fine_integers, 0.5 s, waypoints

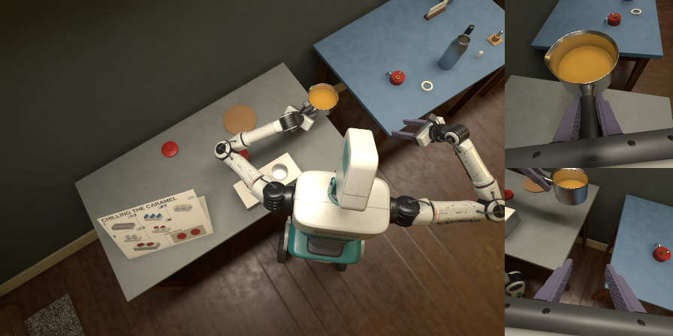R 433 -252 264, 42 52 -74, 78 -63 0, 64. L 498 127 200, 57 -36 -74, -53 -85 0, 27. Base. Camera -269 179 1630, 31 12 -94, 14 -99 -8
43306,-25152,26371,-24181,-11489,-9236,6354,49798,12684,19989,26479,-7639,10310,2708,0,0,0

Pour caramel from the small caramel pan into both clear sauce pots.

43281,-25133,26406,-24169,-11490,-9250,6354,49237,11028,20433,26484,-7208,10589,29,-2,4,1
